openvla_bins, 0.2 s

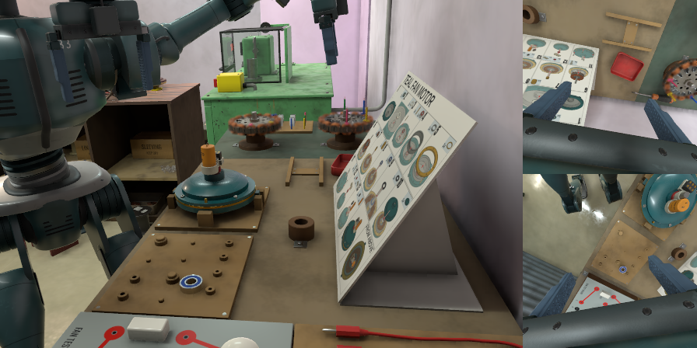R -231 -131 637, 5 93 36, 80 -26 54, 110. L 154 -259 911, 20 91 36, 18 -39 90, 110. Base. Camera 386, -5 -93 -36

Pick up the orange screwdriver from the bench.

128 128 128 128 128 128 255 142 127 152 122 89 108 255 128 128 128
